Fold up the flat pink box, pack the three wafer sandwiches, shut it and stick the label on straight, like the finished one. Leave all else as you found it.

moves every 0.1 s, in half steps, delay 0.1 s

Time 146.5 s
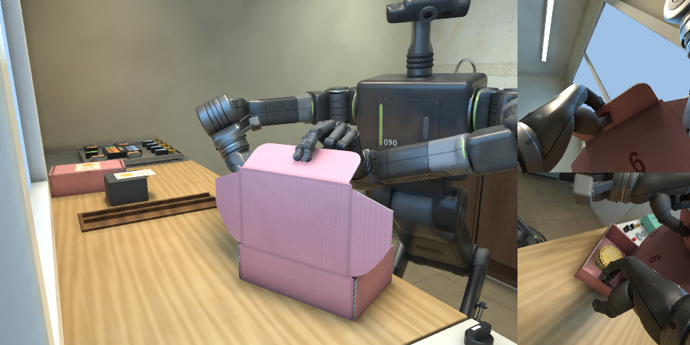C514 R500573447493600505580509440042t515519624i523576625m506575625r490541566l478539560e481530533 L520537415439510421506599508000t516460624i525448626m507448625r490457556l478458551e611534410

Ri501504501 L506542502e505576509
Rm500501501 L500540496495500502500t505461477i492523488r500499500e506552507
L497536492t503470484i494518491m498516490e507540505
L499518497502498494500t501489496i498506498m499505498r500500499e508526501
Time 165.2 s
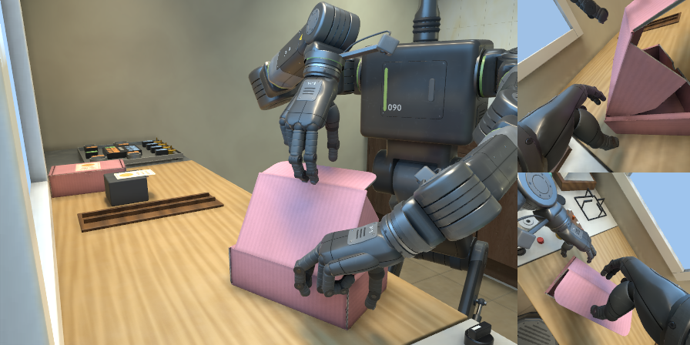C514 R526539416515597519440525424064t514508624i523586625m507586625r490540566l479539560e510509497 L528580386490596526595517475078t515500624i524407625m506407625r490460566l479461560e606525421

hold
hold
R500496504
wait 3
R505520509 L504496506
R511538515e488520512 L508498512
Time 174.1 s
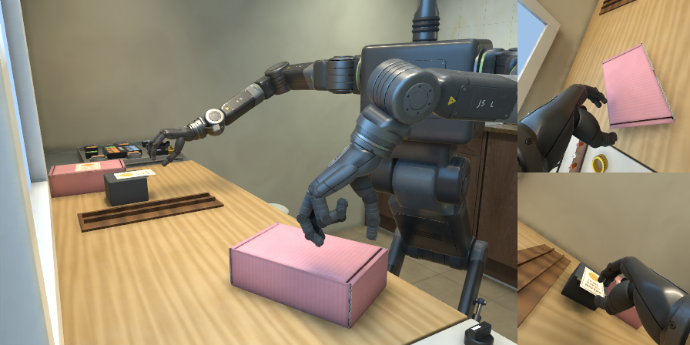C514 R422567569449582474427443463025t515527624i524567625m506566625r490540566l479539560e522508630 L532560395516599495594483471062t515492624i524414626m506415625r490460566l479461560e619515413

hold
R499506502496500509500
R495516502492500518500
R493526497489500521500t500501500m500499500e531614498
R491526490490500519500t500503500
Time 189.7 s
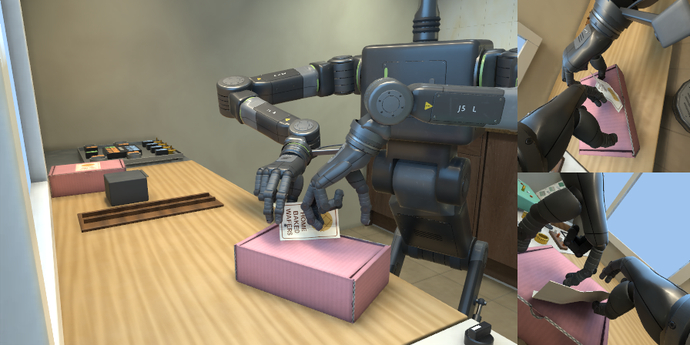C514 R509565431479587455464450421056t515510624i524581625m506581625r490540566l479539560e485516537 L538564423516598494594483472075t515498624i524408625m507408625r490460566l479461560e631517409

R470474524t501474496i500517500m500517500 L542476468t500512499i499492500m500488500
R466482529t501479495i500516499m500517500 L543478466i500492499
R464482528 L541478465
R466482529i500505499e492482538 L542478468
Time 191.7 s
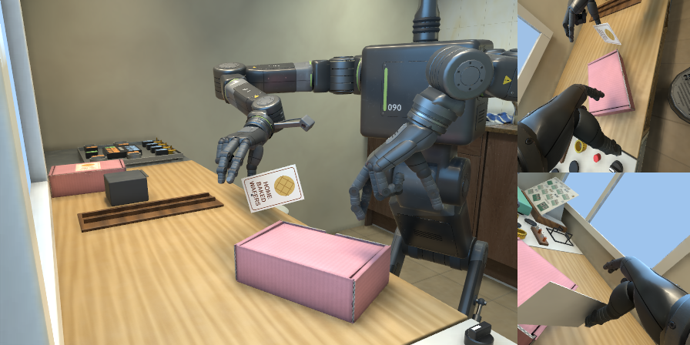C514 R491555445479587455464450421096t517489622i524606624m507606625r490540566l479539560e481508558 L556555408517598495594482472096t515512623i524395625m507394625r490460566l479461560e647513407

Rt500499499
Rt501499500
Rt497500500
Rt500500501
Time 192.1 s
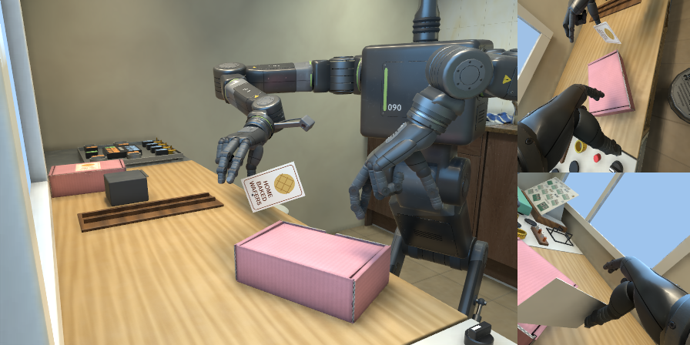C514 R491555445479587455464450421096t518487622i524606624m507606625r490540566l479539560e481508558 L556555409517598495594482472096t515512623i524395625m507394625r490460566l479461560e647513407

Rt499500500
Rt502500500
Rt501500500
Rt502500500
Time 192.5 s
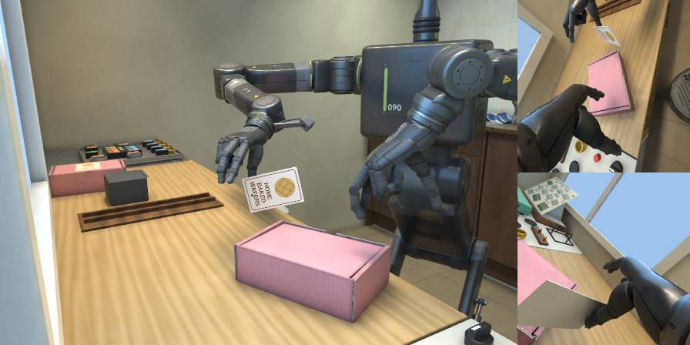C514 R491555445479587455464450421096t518487622i524606624m507606625r490540566l479539560e481508558 L556555409517598495594482472096t515512623i524395625m507394625r490460566l479461560e647513407

hold
Rt500500499
Rt499500500
Rt500501500
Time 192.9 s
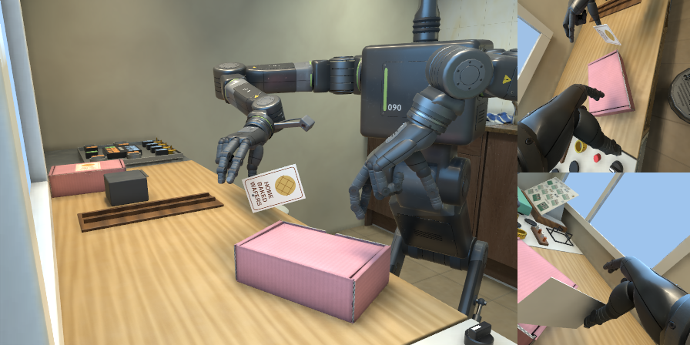C514 R491555445479587455464450421096t519487622i524606624m507606625r490540566l479539560e481508558 L556555409517598495594482472096t515512623i524395625m507394625r490460566l479461560e647513407

Rt498500500
Rt501500500
Rt498500500
Rt501500500
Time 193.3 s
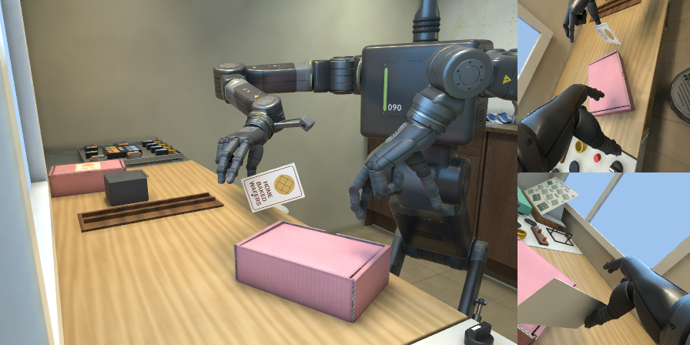C514 R491555445479587455464450421096t518488622i524606624m507606625r490540566l479539560e481508558 L556555409517598495594482472096t515512623i524395625m507394625r490460566l479461560e647513407

Rt498500500
Rt501500500
Rt499500500
Rt501500500
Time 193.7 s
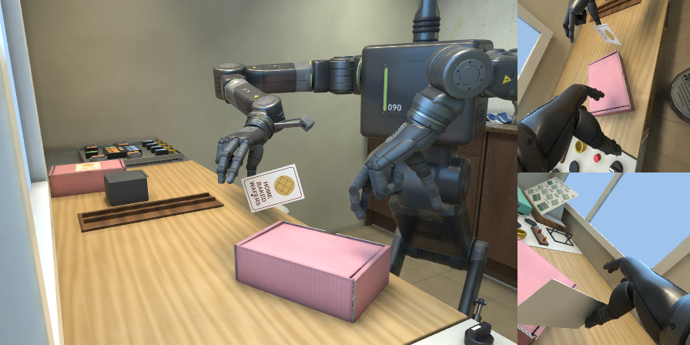C514 R491555445479587455464450421096t517488622i524606624m507606625r490540566l479539560e481508558 L556555409517598495594482472096t515512623i524395625m507394625r490460566l479461560e647513407

Rt499500500
Rt501500500
Rt499500500
Rt501500500
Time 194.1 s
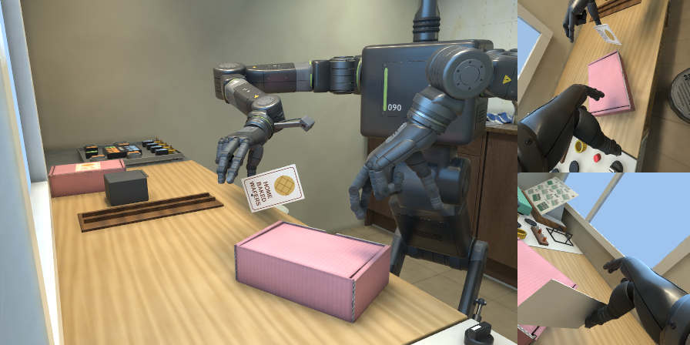C514 R491555445479587455464450421096t517488622i524606624m507606625r490540566l479539560e481508558 L556555409517598495594482472096t515512623i524395625m507394625r490460566l479461560e647513407

Rt499500500
Rt501499500
Rt499500500
Rt501499500
Rt499500500
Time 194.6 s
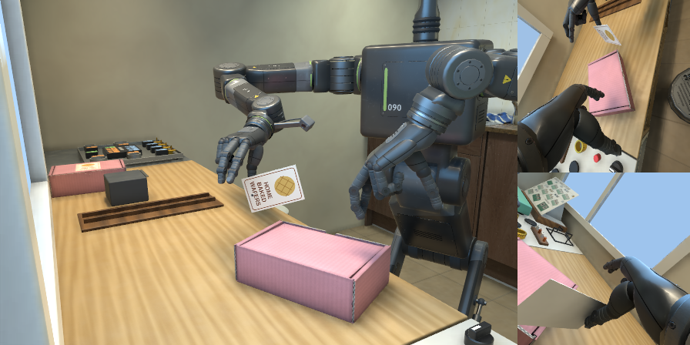C514 R491555445479587455464450421096t517487622i524606624m507606625r490540566l479539560e481508558 L556555409517598495594482472096t515512623i524395625m507394625r490460566l479461560e647513407

Rt501500500
hold
Rt502500500
Rt499500500
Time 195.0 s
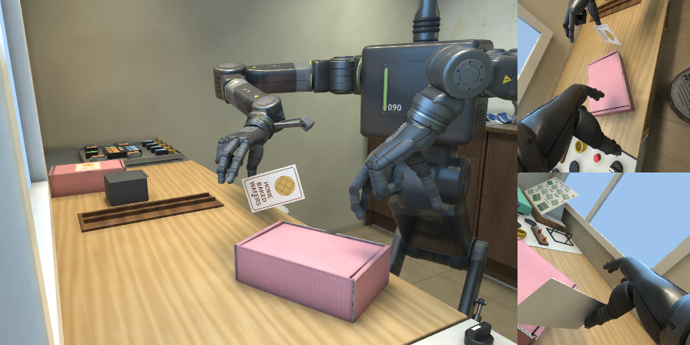C514 R491555445479587455464450421096t518487622i524606624m507606625r490540566l479539560e481508558 L556555409517598495594482472096t515512623i524395625m507394625r490460566l479461560e647513407

Rt501500500
Rt499500500
Rt501500500
Rt499500500
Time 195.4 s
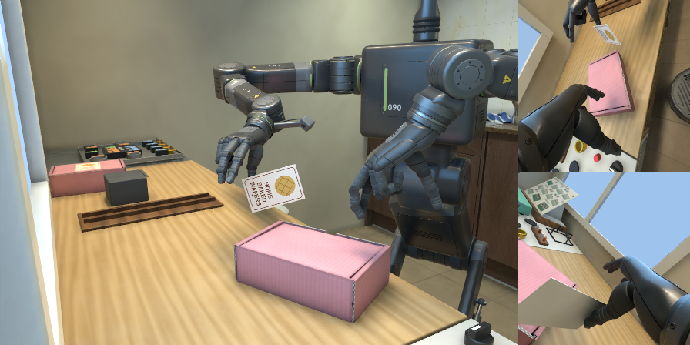C514 R491555445479587455464450421096t518487622i524606624m507606625r490540566l479539560e481508558 L556555409517598495594482472096t515512623i524395625m507394625r490460566l479461560e647513407

Rt501500500
Rt499500500
Rt501500500
Rt499501500
Rt501500500
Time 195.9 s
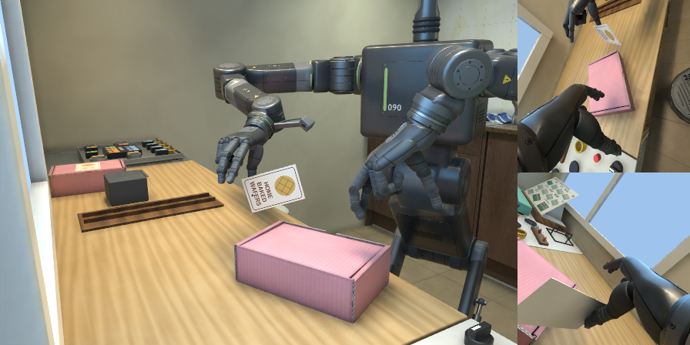C514 R491555445479587455464450421096t518487622i524606624m507606625r490540566l479539560e481508558 L556555409517598495594482472096t515512623i524395625m507394625r490460566l479461560e647513407

Rt499501500
Rt501500500
Rt499500500
Rt500500501
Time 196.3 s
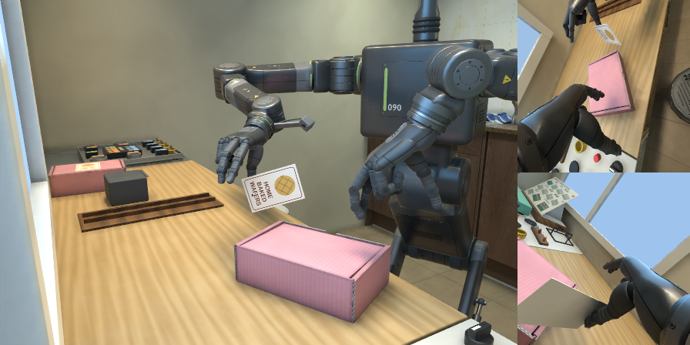C514 R491555445479587455464450421096t518488622i524606624m507606625r490540566l479539560e481508558 L556555409517598495594482472096t515512623i524395625m507394625r490460566l479461560e647513407

Rt498500500
Rt501500500
hold
hold
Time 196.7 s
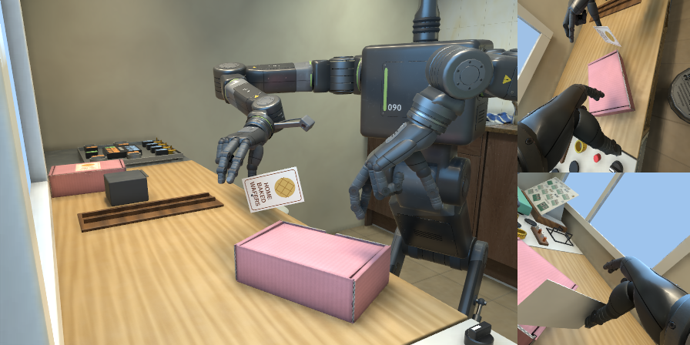C514 R491555445479587455464450421096t518488622i524606624m507606625r490540566l479539560e481508558 L556555409517598495594482472096t515512623i524395625m507394625r490460566l479461560e647513407

Rt499500500
Rt499500500
Rt501500500
Rt499500500
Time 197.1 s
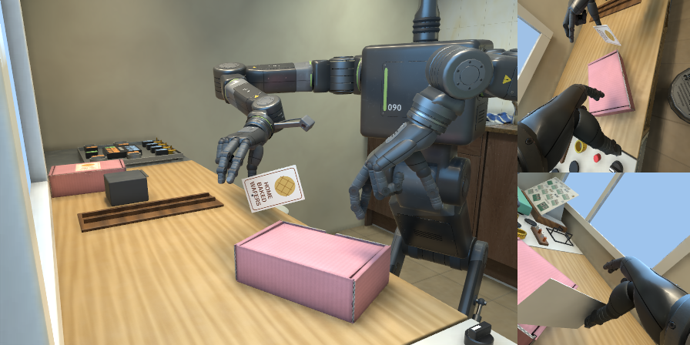C514 R491555445479587455464450421096t518488622i524606624m507606625r490540566l479539560e481508558 L556555409517598495594482472096t515512623i524395625m507394625r490460566l479461560e647513407

Rt500499500
Rt501500500
Rt501500500
hold
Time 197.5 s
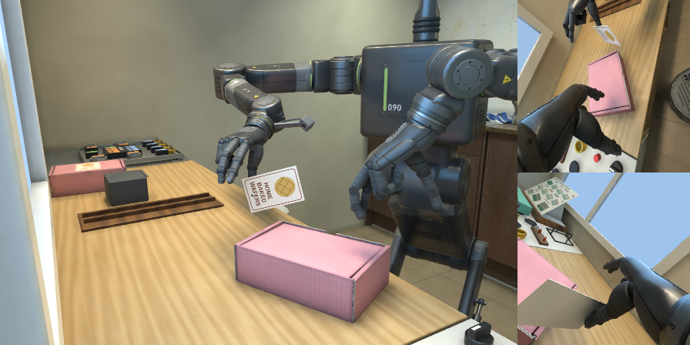C514 R491555445479587455464450421096t518487622i524606624m507606625r490540566l479539560e481508558 L556555409517598495594482472096t515512623i524395625m507394625r490460566l479461560e647513407

hold
hold
hold
Rt499500500
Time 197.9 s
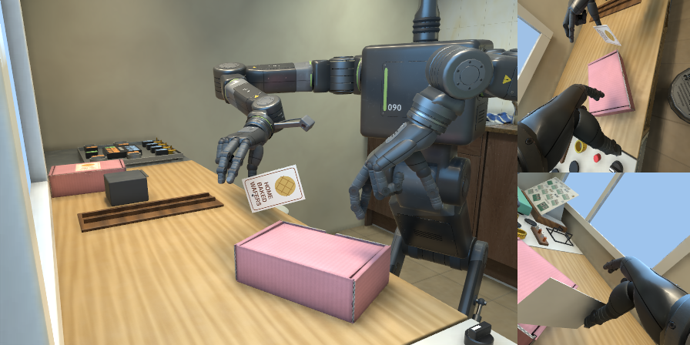C514 R491555445479587455464450421096t519488622i524606624m507606625r490540566l479539560e481508558 L556555409517598495594482472096t515512623i524395625m507394625r490460566l479461560e647513407

Rt501500500
Rt500499500
hold
Rt499500500
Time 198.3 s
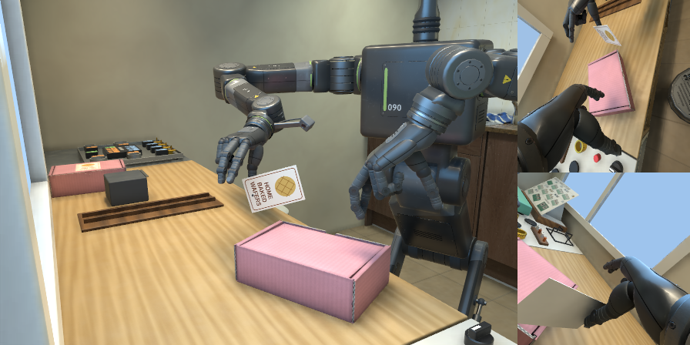C514 R491555445479587455464450421096t519487622i524606624m507606625r490540566l479539560e481508558 L556555409517598495594482472096t515512623i524395625m507394625r490460566l479461560e647513407

Rt501500500
Rt502500500
Rt501500500
Rt501500500
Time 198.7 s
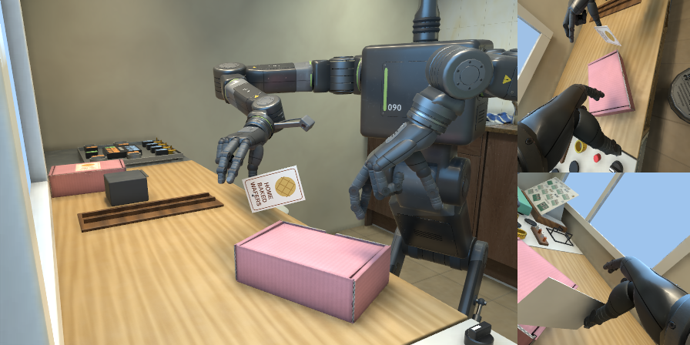C514 R491555445479587455464450421096t520487622i524606624m507606625r490540566l479539560e481508558 L556555409517598495594482472096t515512623i524395625m507394625r490460566l479461560e647513407

hold
hold
hold
hold
hold
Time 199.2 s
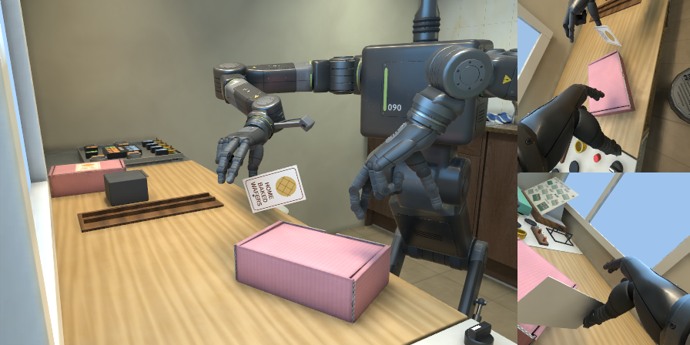C514 R491555445479587455464450421096t520487622i524606624m507606625r490540566l479539560e481508558 L556555409517598495594482472096t515512623i524395625m507394625r490460566l479461560e647513407

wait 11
Rt501501500
hold
Rt500501500
Rt498500500
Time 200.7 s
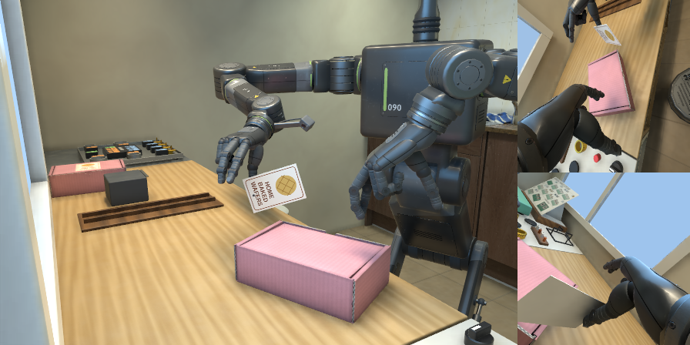C514 R491555445479587455464450421096t521488622i524606624m507606625r490540566l479539560e481508558 L556555409517598495594482472096t515512623i524395625m507394625r490460566l479461560e647513407

hold
Rt497500500
hold
Rt499499500
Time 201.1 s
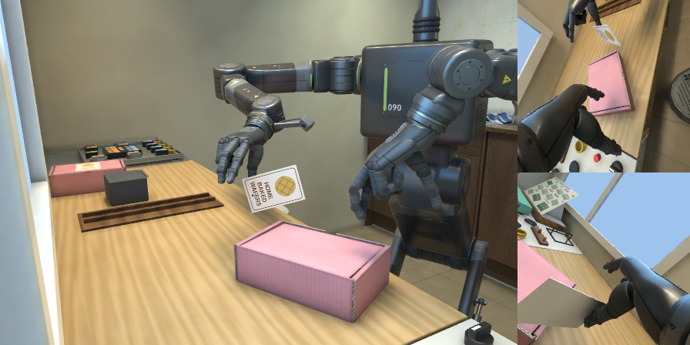C514 R491555445479587455464450421096t518488622i524606624m507606625r490540566l479539560e481508558 L556555409517598495594482472096t515512623i524395625m507394625r490460566l479461560e647513407

Rt501499500
Rt500499500
Rt501500500
Rt502500500
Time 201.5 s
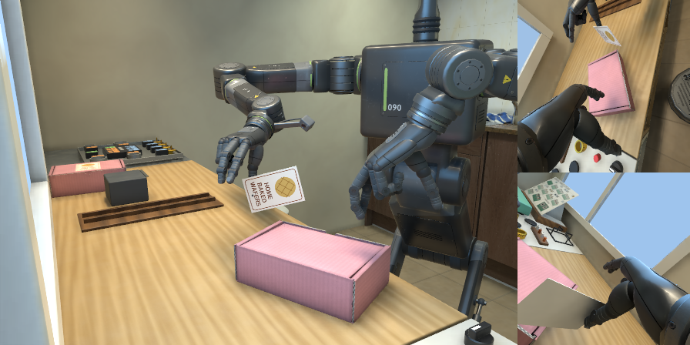C514 R491555445479587455464450421096t518487622i524606624m507606625r490540566l479539560e481508558 L556555409517598495594482472096t515512623i524395625m507394625r490460566l479461560e647513407

hold
hold
hold
hold
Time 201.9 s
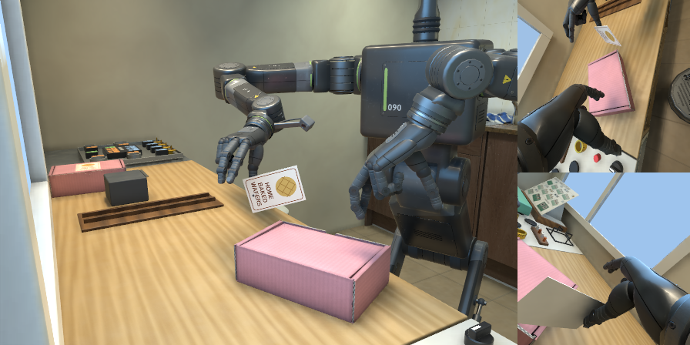C514 R491555445479587455464450421096t520487622i524606624m507606625r490540566l479539560e481508558 L556555409517598495594482472096t515512623i524395625m507394625r490460566l479461560e647513407

hold
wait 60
R507488494499506502500 L495492507508488506500t500490502i500505501m500505500
R511478489499510502500 L491484511515476511500t500484502i500511501m500510500
R515470485499512502500 L487480514518468514500t500484501i500511500m500512500
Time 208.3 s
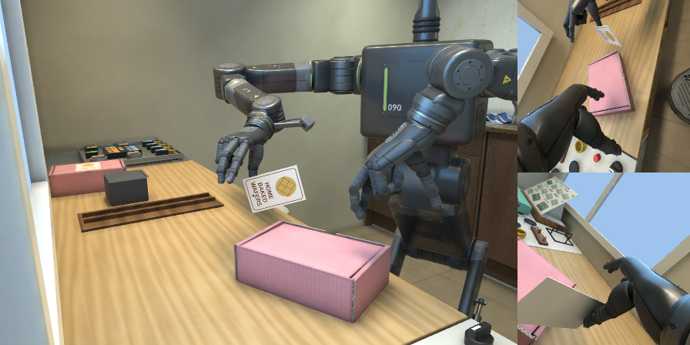C514 R491554444478586455462450422096t520487622i524606624m506606625r490540566l479539560e481508556 L555554409515599499596485476094t515507624i523400626m507396625r490460566l479461560e648514407

R513472486499512502500 L489482515518466514500t500488500m500512500
R513472486498514504500e503484462 L489482515518466514500t500489500i500507499m500512500
R511472485498514504500 L487482514518468514500t500487500i500511500m500512500
R513472486501512503500 L487480514519468512500t500486500i500512500m500512500
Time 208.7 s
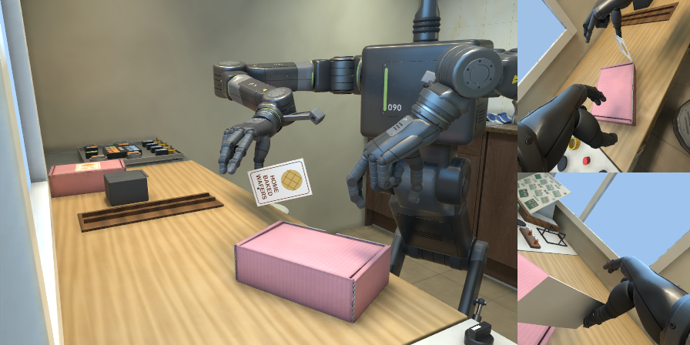C514 R493549441473586456456449426096t520487622i524606624m506606625r490540566l479539560e482505549 L552551412504599513600497497063t515490625i523411625m507412625r490460566l479461560e651515407

R513472486501512503500 L489482515519468512500t500489500i500512500m500512500
R513472486499514502500 L489482515518468514500t500498500i500512500m500512500e519498502
R513472486498514504500 L488482517518466514500t500498500i500505500m500505500
R511472485499512502500 L489480515518466514500t500498500i500505500m500504500
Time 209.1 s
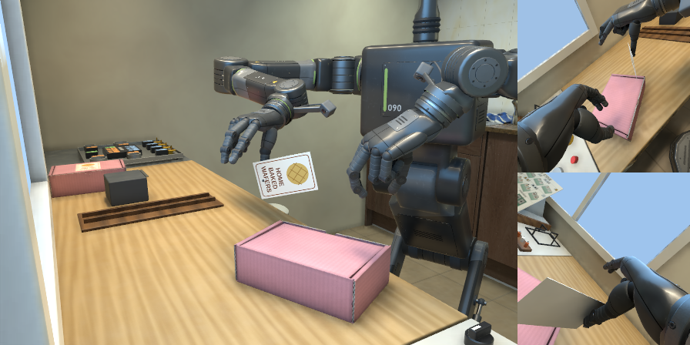C514 R495543438468585459451448430096t520487622i524606624m506606625r490540566l479539560e483503542 L549548415491596525598504520037t515479625i523427626m507427626r490460566l479461560e655515407

R510474487501512503500 L488484517518468514500t501492498i500503499m500504498r500499499l500500499
R510472487499512502500 L488482517518468514500t500499500i500502500m500502500r500499500l499500500
R512474488498512504500 L488482517518468514500t500495499i500503499m500503499l500500499
R508482491499508502500 L488482519518466514500t501489498i499506499m500505499r500500498l500499498
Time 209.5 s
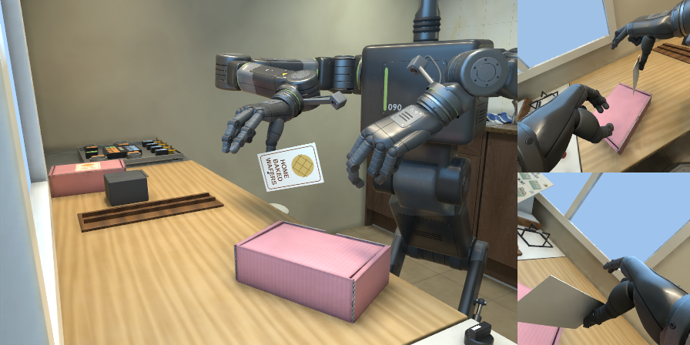C514 R497539435463585462446447435096t520487622i524606624m506606625r490540566l479539560e485501535 L546544419475591533590510542030t515475624i523430625m507431625r490459566l478461559e658517407

R505492498 L488482519518466514500t500502500i500500501m500499500r499500500l501500500
L488482519519468512500i500498501l500500501
L488484519519468512500
L487484520519466512500r500500501
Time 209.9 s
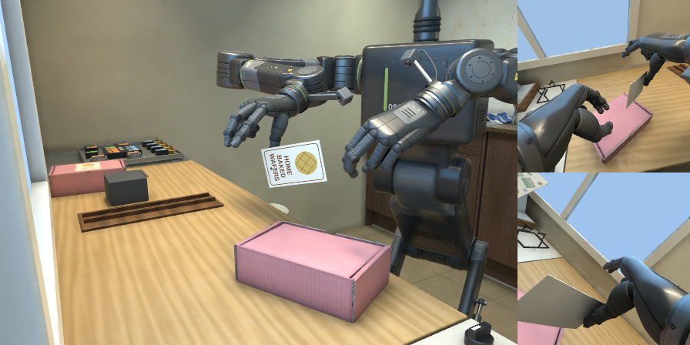C514 R498537434462585463445447436096t520487622i524606624m506606625r490540566l479539560e486500533 L543541422459584536578511562029t515475624i523431626m507431625r490459566l479461559e659519408

L488484519518466514500
L488484519518468514500
L488484519518468514500e484516502
L487484520519468512500
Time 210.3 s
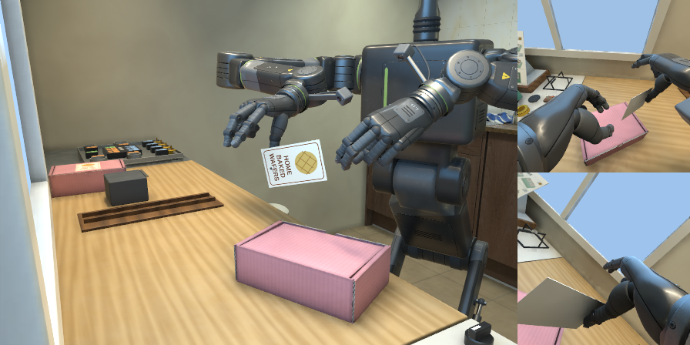C514 R498537434462585463445447436096t520487622i524606624m506606625r490540566l479539560e486500533 L540538425444575535561509579031t515476624i523431626m507430625r490460566l478461559e656523408

L487482520518466514500
L488484519518468514500
L490484518516472513500
L494490513512482507500
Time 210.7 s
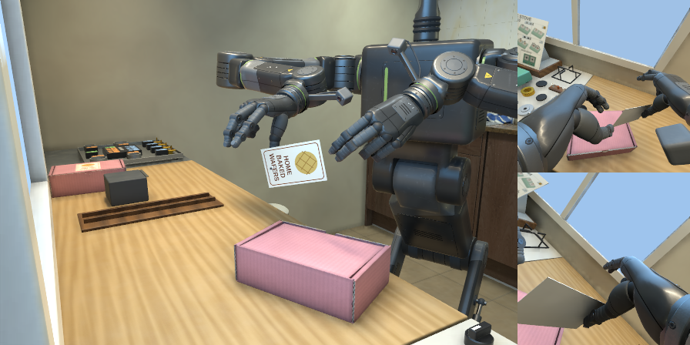C514 R498537434462585463445447436096t520487622i524606624m506606625r490540566l479539560e486500533 L537534428430565530541503591031t515476624i523431626m507430625r490460566l478461559e651527409

L497494507507490503500
L498496504502496501500
hold
hold
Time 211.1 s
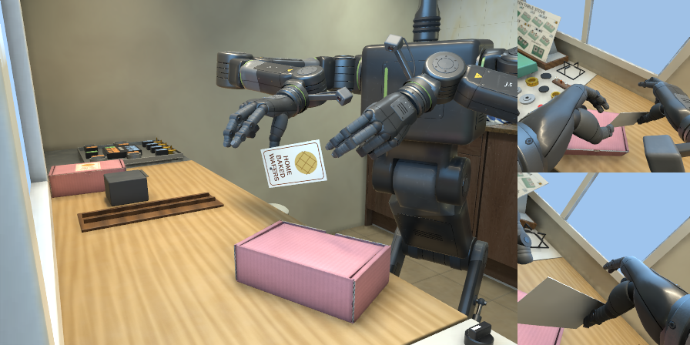C514 R498537434462585463445447436096t520487622i524606624m506606625r490540566l479539560e486500533 L535533429426562527535500594031t515476624i523431626m507430625r490460566l478461559e649528409

hold
L491508505i500501500
Rt501499499 L481518509t500494499i500503499m500502499r500500499
L475524513t500498501i500502500m500501501r500501500
Rt500499499 L473522512t500497500i500502500m500501500r500500499
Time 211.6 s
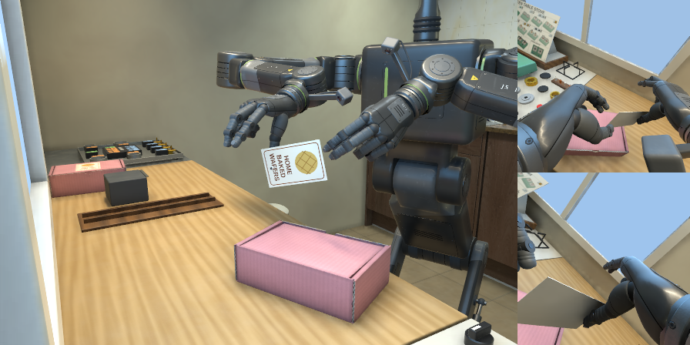C514 R498537434462585463445447436096t521487622i524606624m506606625r490540566l479539560e486500533 L533536430426562527535500594027t515474624i523432625m507431624r490460566l478461559e646530410

Rt497500500 L474520511t501490498i500506499m500505499r500500498l501500498
Rt498500500 L476520511t500499500i500501500m500501500r500499500l501500500e476508505
L486512507t500494498i500503499m500503499r500500499l500500499
Rt498500500 Lt499505501i500497501m500499501r500500501l500500501
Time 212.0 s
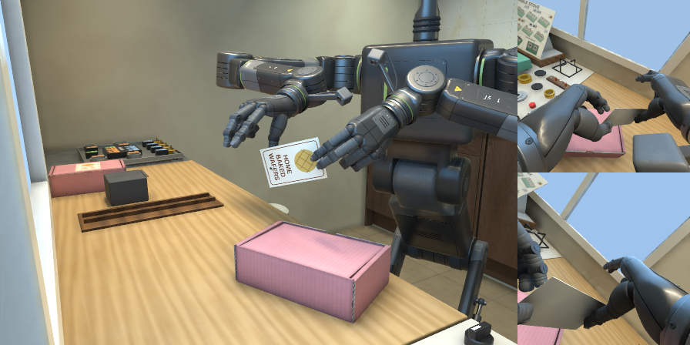C514 R498537434462585463445447436096t519487622i524606624m506606625r490540566l479539560e486500533 L528540432426562528535500594020t515469623i523436625m507433625r490460565l479461559e641532411

Rt500499500 Ll500500501
Rt498500500 Lt500502502i500500501m500501501r500500501
Rt501500500 Lt500497501i500505500m500505500
Rt501500500 Lt500495500i500506500
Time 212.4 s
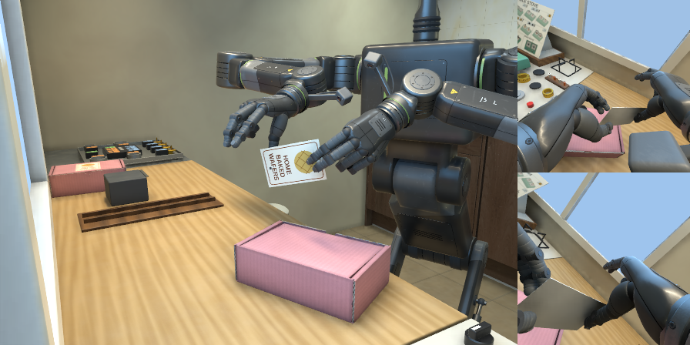C514 R498537434462585463445447436096t518486622i524606624m506606625r490540566l479539560e486500533 L528540432426562527535500594022t515472624i523435626m507434625r490460566l479461559e641532411

Lt500494500i500506500m500505500
Rt499500500 Lt500495500i500506500m500505500
Rt499500500 Lt500496500i500506500m500505500
Lt500495500i500506500m500505500
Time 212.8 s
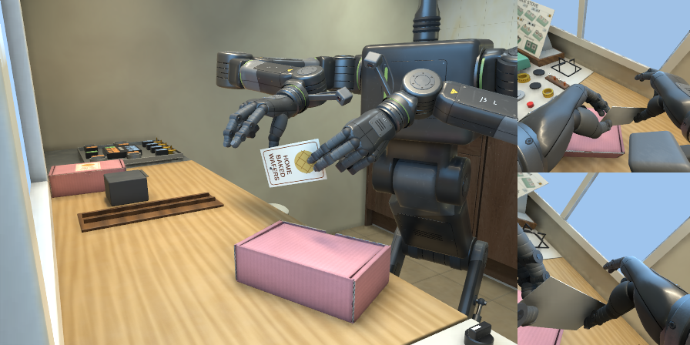C514 R498537434462585463445447436096t518486622i524606624m506606625r490540566l479539560e486500533 L528540432426562527535500594008t515465625i523443626m507441625r490460566l479461559e641532411

Rt501500500 Lt500495500i500506500m500505500
Rt499500500 Lt500495500m500505500
Lt500495500i500503499m500505500
Rt501500500 Lt501492497i499506498m499503498r500500499l500500499
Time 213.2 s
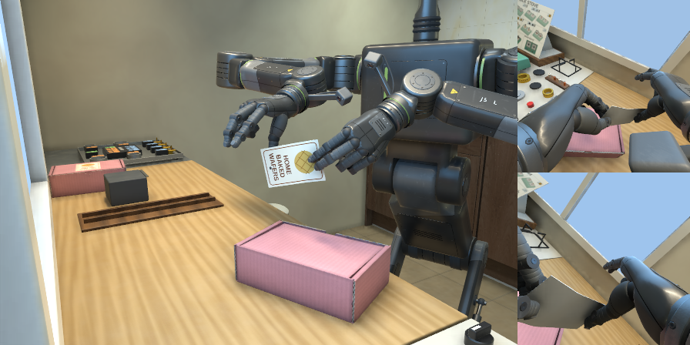C514 R498537434462585463445447436096t518486622i524606624m506606625r490540566l479539560e486500533 L528540432426562527535500594000t515461625i524448626m507446626r490460566l479461559e641532411

Lt502484493i498510496m499506496r500500497l500500497
Rt500499500 Lt503478490i497513495m499509494l501500497
Rt499500500 Li496511495r500500497
Rt499500500 Lr500500497l501499498
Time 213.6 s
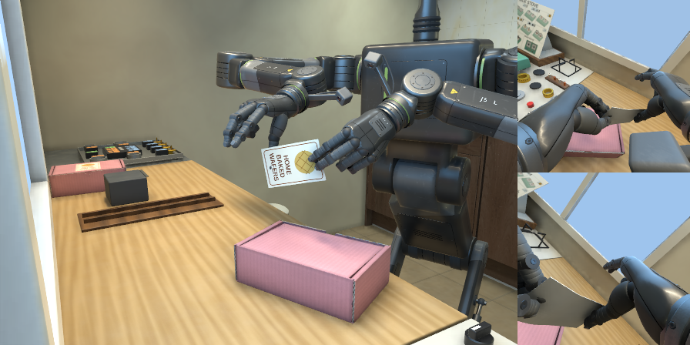C514 R498537434462585463445447436096t519486622i524606624m506606625r490540566l479539560e486500533 L528540432426562527535500594000t515459624i525450626m506447625r490460563l479461557e641532411

Ll501499498
Li498511496r500500497l500500498
Ll500500498
Rt501500500 Lr500499497l500500498
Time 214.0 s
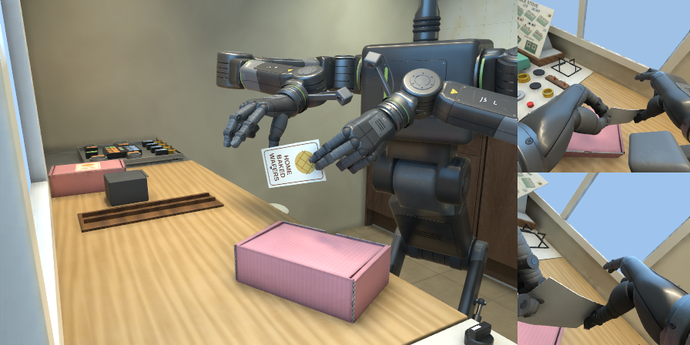C514 R498537434462585463444447436096t518486622i524606624m506606625r490540566l479539560e486500533 L528540432426562527535500594000t515459624i523450626m506447624r490460560l479460554e641532411

Rt499500500
Lr500499498l500499498
Rt499500500
hold
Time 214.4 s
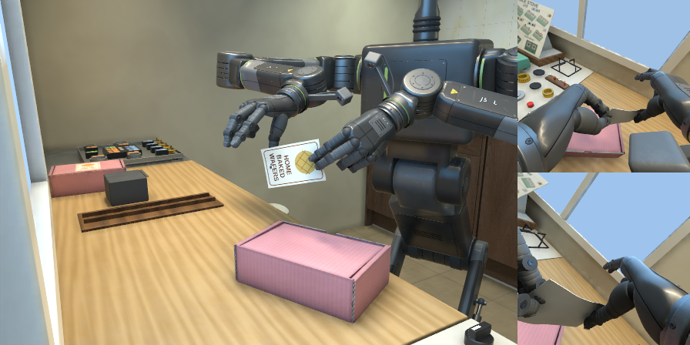C514 R498537434462585463445447436096t518486622i524606624m506606625r490540566l479539560e486500533 L528540432426562527535500594000t515459624i524451625m506447624r490459557l478459552e641532411

Lr500499499l500499499
hold
hold
R501498503498496495500t497504502i500494501m500495500 L502502501500500504500t504474488i496512494m499511494r499499499
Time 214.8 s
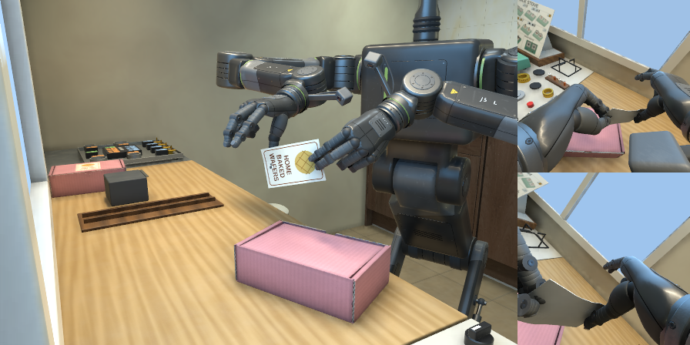C514 R498537434462585463444447436096t518486622i524606624m506606625r490540566l479539560e486500533 L528540432426562527535500594000t515459624i524451625m506447624r490458556l478458551e641532411

R502502505497492488500 L504506502503500508500t504473487i495513494m499512494
R501504507494488482500t497504502m500495500 L504508502504500511500
R501504507493488480500t497507502i500498501m500499500 L504506502504500511500i496514493
R499504506493486480500t498510502i500497501m500499500r500500498l500500498 L504508502504500511500
